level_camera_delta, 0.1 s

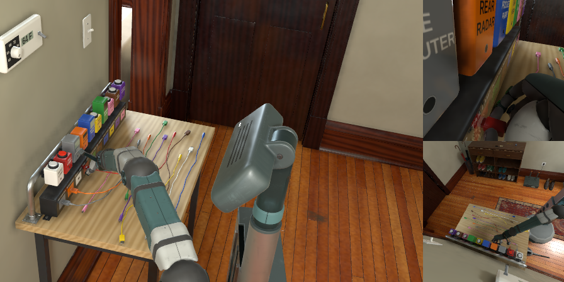R -327 1188 1529, -56 82 13, 24 1 97, 4, tips 16 34 106, 19 61 109, 6 45 63. Base. Camera 1216, 6 55 83, 99 -11 0

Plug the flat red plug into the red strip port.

R499500500500500500504t499496500i499503500m500500500 B500500500
